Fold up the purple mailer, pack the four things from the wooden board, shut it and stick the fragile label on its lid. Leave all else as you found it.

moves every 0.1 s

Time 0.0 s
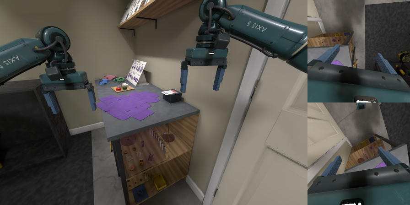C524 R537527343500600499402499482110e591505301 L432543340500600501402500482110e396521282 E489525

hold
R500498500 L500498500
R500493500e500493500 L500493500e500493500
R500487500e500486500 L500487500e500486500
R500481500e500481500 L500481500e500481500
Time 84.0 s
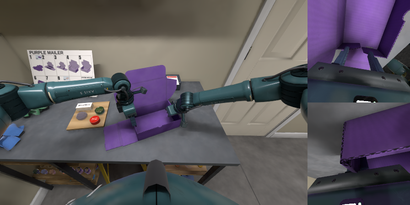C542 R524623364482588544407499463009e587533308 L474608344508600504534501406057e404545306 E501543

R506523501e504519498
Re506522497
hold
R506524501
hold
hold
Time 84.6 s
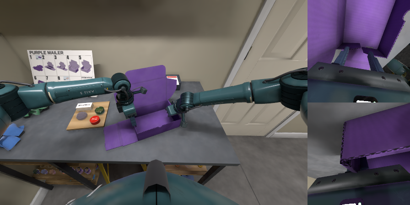C542 R524623364482588544407499463009e588535307 L474608344508600504534501406057e404545306 E501543

R508523501503500497515
R509523502504500494508
R510522502505500493500
R509521503505500495500
R509522503
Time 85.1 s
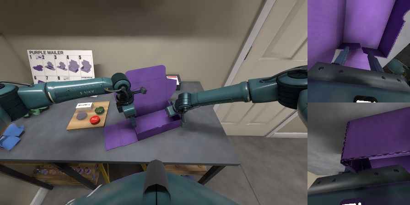C542 R525624364488588546408507462018e587535308 L474608344508600504534501406057e404545306 E501543

R508524502
hold
R509525502
R509526502
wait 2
R510522503
R511517503504501498500
R512515504505501497500
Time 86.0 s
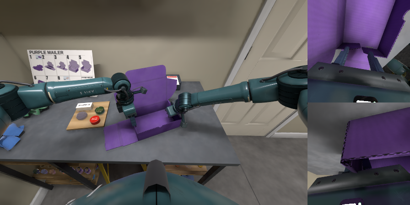C542 R525623364488588546408507462019e587534308 L475608343508600504534501406057e404545305 E501543

R513514504505501497500
R514514505505501497500
R516514505
R516516506
R517518506
R518520506
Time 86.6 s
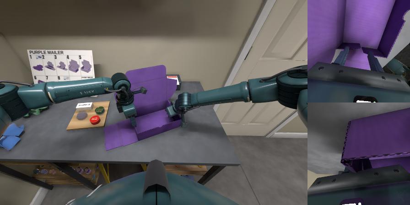C542 R525623364489588546408509462020e587534308 L475608343509600504534501406057e405545306 E501543

R519522507
R520524507
hold
R520525507
hold
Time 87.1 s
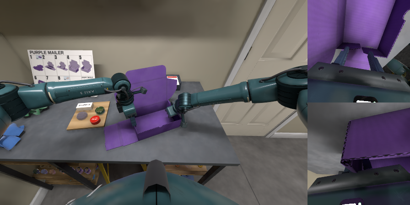C542 R525624365489588546408509462020e587535308 L475608344509600504534501406057e405545306 E501543

hold
hold
hold
R516518505
R512513503504501499500
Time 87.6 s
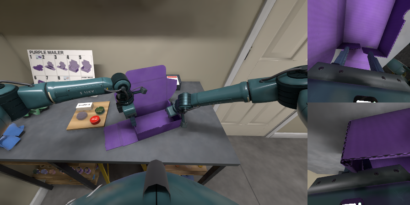C542 R525623365489588547408509462020e587534308 L475608343508600504534501406057e405545306 E501543

R509508502503501500507 L498520498
R506504502503501500500 L498519500
R505504503 L497519501
R505504503503501500500 L496519502
L496519502
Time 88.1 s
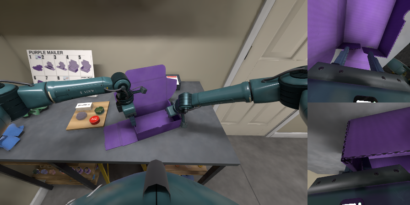C542 R525623364488588547408508463018e587534307 L474607344508600504533501406057e404544306 E501543

R505506503
R505508503
R506511503
R506513504
R507516504
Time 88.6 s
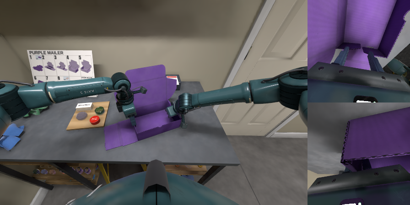C542 R525623364488587547407507463018e587535308 L474608344508600504533502406058e404545306 E501543

R508518504
R508520504
R508521504
hold
R508521505
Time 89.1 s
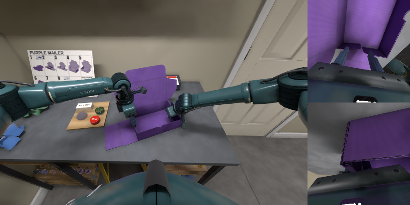C542 R525624364488587547407507463018e587535308 L474608344508600505533502406058e404545306 E501543

hold
hold
hold
R507519502501501501504 L496508501
R505518500501502503490 L496496501
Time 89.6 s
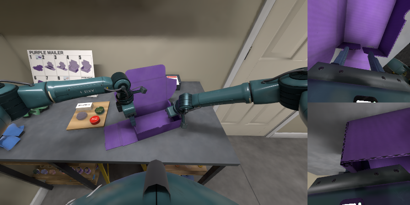C542 R525623363486588546407504463012e588535307 L474607343507600503533501406059e404544305 E501543

R505517500501502504493 L499482497
R504516500501501504500 L501472491499503500500
R504516500 L488482487502519502500
L472497487505536503500
L464504487506544503500
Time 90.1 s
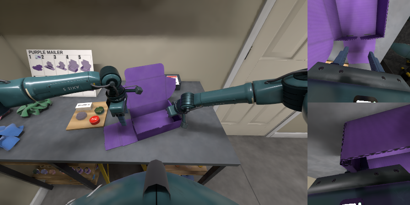C543 R524623363483588544407499464009e590535306 L466599337505600506498506400060e397540301 E501543

L464505487506545504500e469494475
L465509486506545506500
L467514487506544507500
L472523490505544507500
L478530493504543508500
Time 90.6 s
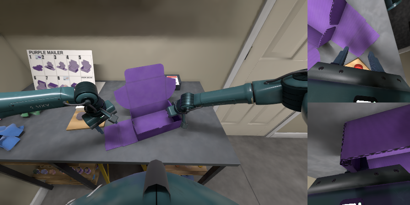C543 R524624363483588544407499464009e589536306 L448607330502599515423511437060e382540287 E501543

L485535495503535507500
L490535497502525505500
L494523499501514503500
L498509501
hold
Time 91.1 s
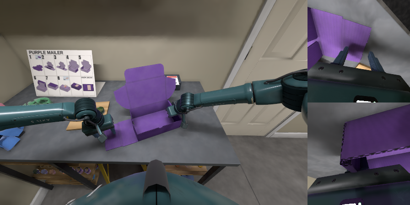C543 R524624363483588544407499464009e589536306 L444619329500598518407507465060e380544284 E501543

L501501501
hold
hold
L501501502
L502502503
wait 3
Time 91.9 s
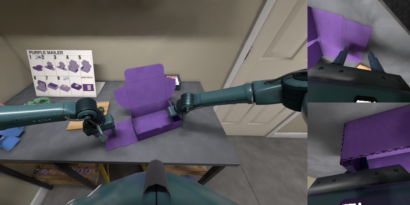C543 R524624363483588544407499464009e589535306 L444619329500598518407507465060e381544284 E501543

L502509502
L505517503e505505506
L505518503e506504507
L503513503
L501509502
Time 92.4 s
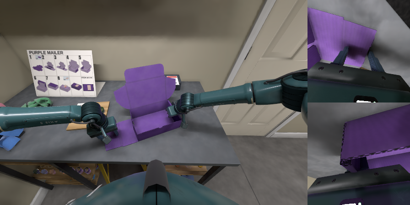C543 R524624363483588544407499464009e589536306 L445624330500598518407506465060e383545287 E501543

hold
hold
L502507502
L504506503
L507505504
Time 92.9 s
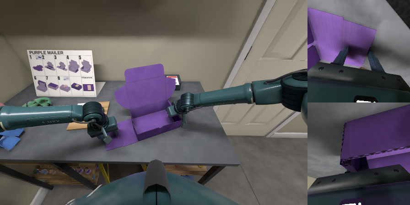C542 R524624363483588544407500464009e589536307 L446624330499599517407505464060e383546288 E501543

L509505505
L509506505
L508505505
L508505504
hold
hold
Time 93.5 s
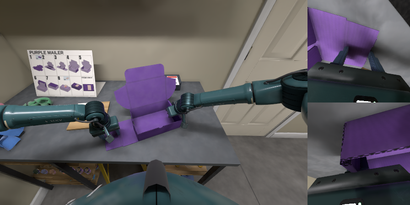C542 R525624363483588544407500464009e589536307 L447624331498599517407505464061e385546289 E501543

L507501504502500496500
L507497504503500494500
L507490504504500491500
L508484504505501488500
L511480505505501487500
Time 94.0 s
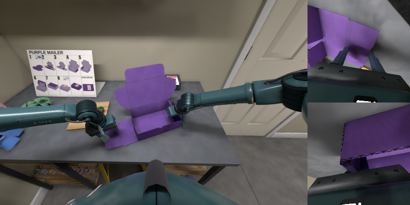C543 R525624363483588544406500465009e590535306 L447620331510597522408517465062e381545284 E501543

L514479506505500486500
L516479507505500486500
L518481507505500487500
L521483508505500488500
L522488509504501490485
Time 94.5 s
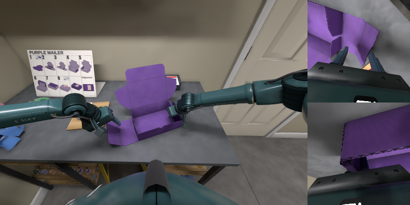C542 R525624363483588544406500465009e590536306 L453608334527592529413536466061e376542278 E501543

L522495509502501493500
L521502509501500496480
L520509509
L518514508500500499485
L516522507499500500500
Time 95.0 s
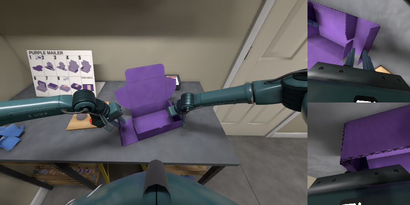C542 R525624363483588544406500465009e589535306 L463606337531590530414540468021e380543284 E501543

L515526507499500500496
L513527507
L511523505501500498500e509509508
L506522503
L501522501500500499500
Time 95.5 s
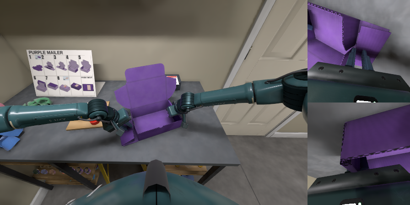C543 R525624363483588544406500465009e589535306 L468619339532590530415542468017e386548290 E501543

L499516500
hold
L498506500
L498504500499500501507
L501497501499500502500
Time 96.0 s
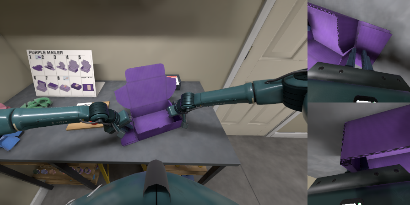C543 R525624363483588544406500465009e589535306 L469620339533589531415542468022e386550290 E501543

L503489502498500504510
L499483501496500507500
L494479499496500510506
L486480496495500513500
L480485494494500515506
